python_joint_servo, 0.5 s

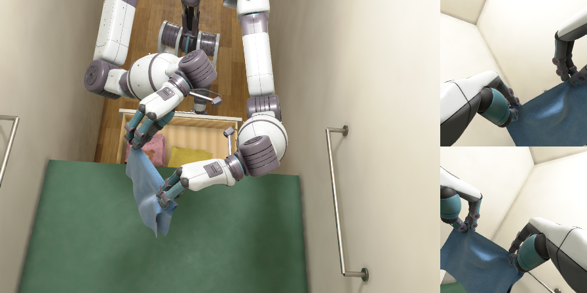R joints 71 -1 -48 100 -35 -110 51, 748 55 1420, 65 -32 -69, 57 -39 72, 0, tips 24 51 152, 29 72 154, 6 63 154. L joints 67 21 -9 79 75 -65 -28, 877 165 1420, 46 -57 -69, -48 49 -73, 0, tips 22 -47 153, 36 -61 155, 6 -65 153. Torso joints 569. Base. Camera 1212 269 2385, -47 -1 -88, -22 97 11
right.servo_j([1.247, -0.023, -0.834, 1.746, -0.609, -1.917, 0.882])
right.gripper.move(0.000)
right.move_thumb(0.024, 0.051, 0.152)
right.move_index(0.029, 0.072, 0.154)
right.move_middle(0.006, 0.063, 0.154)
left.servo_j([1.169, 0.368, -0.154, 1.378, 1.312, -1.141, -0.497])
left.gripper.move(0.000)
left.move_thumb(0.022, -0.047, 0.153)
left.move_index(0.036, -0.061, 0.155)
left.move_middle(0.006, -0.065, 0.153)
torso.move(0.569)
base.move(0.000, 0.000, 0.000)

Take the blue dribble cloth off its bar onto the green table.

right.servo_j([1.245, -0.018, -0.830, 1.748, -0.607, -1.915, 0.881])
right.move_thumb(0.024, 0.072, 0.143)
right.move_index(0.029, 0.057, 0.149)
right.move_middle(0.006, 0.056, 0.150)
left.servo_j([1.173, 0.365, -0.157, 1.370, 1.310, -1.140, -0.501])
left.move_thumb(0.024, -0.071, 0.143)
left.move_index(0.028, -0.045, 0.147)
left.move_middle(0.007, -0.060, 0.151)
base.move(-0.008, 0.002, 0.196)
